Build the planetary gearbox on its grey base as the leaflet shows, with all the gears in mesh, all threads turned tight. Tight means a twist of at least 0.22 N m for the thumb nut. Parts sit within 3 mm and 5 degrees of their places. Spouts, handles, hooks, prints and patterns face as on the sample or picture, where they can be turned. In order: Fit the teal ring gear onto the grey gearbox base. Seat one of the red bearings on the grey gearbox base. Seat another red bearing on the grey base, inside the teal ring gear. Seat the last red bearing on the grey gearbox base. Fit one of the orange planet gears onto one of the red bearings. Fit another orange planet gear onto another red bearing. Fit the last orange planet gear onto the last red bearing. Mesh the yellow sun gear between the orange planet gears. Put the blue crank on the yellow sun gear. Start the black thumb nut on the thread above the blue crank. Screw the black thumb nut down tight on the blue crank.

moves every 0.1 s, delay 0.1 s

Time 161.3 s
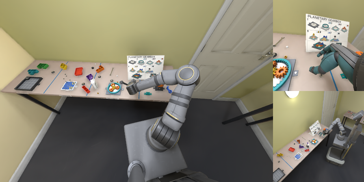C556 R486653373456583534559498581027t513512604i513567606m505537562e556572316

R570495493497513496500e526482459
R570496493496513497500e522483458
R570497493496513497500e519485458
R569499494496513497500e516487460
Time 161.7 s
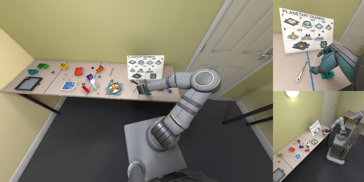C556 R509651370464586537570498572027t513512604i513567606m505537562e565565303

R569501494496513497500e513490462
R569501495496513497500e511492464
R570502495496513498500
R570504495496513498500
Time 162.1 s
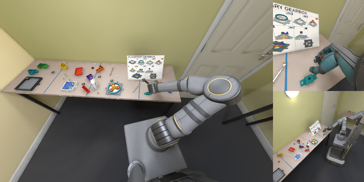C556 R532651368472588538579499561027t513512604i513567606m505537562e570562290

R570506495496513498500
R569509496496513498500e508501482
R569511497496513498500e511506488
R566516498496512498500e514511494
